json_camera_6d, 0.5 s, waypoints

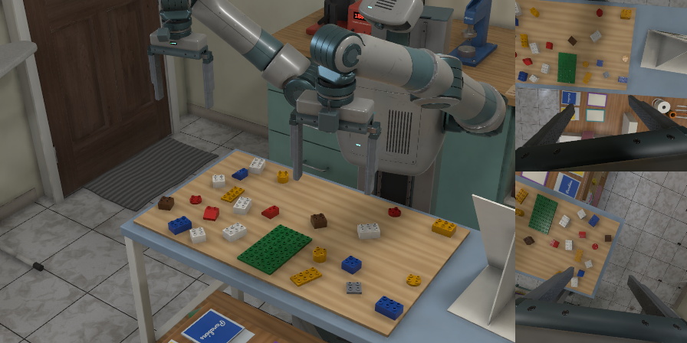R -180 -180 1731, 3 85 52, -91 -19 36, 128. L 140 15 1319, 3 85 52, 91 19 -36, 128. Base. Camera 1009, -3 -85 -52
{"right": {"position": [-0.180, -0.180, 1.731], "rotation": [-0.404, 0.488, -0.774, -0.914, -0.188, 0.359], "gripper": 0.128}, "left": {"position": [0.140, 0.015, 1.319], "rotation": [0.403, -0.489, 0.774, 0.915, 0.187, -0.358], "gripper": 0.128}, "base": [0.000, 0.000, 0.000]}

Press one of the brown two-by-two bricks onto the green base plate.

{"right": {"position": [-0.183, -0.181, 1.735], "rotation": [-0.404, 0.486, -0.775, -0.914, -0.185, 0.361], "gripper": 0.128}, "left": {"position": [0.137, 0.011, 1.321], "rotation": [0.403, -0.487, 0.775, 0.914, 0.184, -0.361], "gripper": 0.128}, "base": [-0.041, -0.095, 0.000]}
